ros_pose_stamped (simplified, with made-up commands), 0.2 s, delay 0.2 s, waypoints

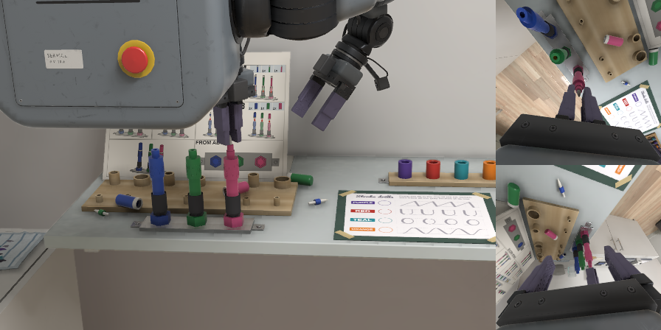R 466 -215 199, -29 54 -79, -88 -48 0, 94. L 363 -74 187, 1 0 -100, 73 -69 1, 16. Base. Camera -1018 -364 621, 93 17 -33, 17 -98 -4
right_pose: {position: {x: 0.4663, y: -0.2150, z: 0.1988}, orientation: {x: -0.813, y: 0.483, z: 0.279, w: 0.168}}
right_gripper: {position: 0.0940}
left_pose: {position: {x: 0.3629, y: -0.0737, z: 0.1867}, orientation: {x: 0.918, y: 0.396, z: 0.006, w: 0.004}}
left_gripper: {position: 0.0162}
base: {forward: 0.0000, left: 0.0000, turn_left: 0.000}

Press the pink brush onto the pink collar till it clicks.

right_pose: {position: {x: 0.4655, y: -0.2136, z: 0.1996}, orientation: {x: -0.813, y: 0.484, z: 0.277, w: 0.167}}
right_gripper: {position: 0.0931}
left_pose: {position: {x: 0.3627, y: -0.0731, z: 0.1864}, orientation: {x: 0.918, y: 0.396, z: 0.004, w: 0.004}}
left_gripper: {position: 0.0093}
base: {forward: -0.0003, left: -0.0001, turn_left: 0.000}
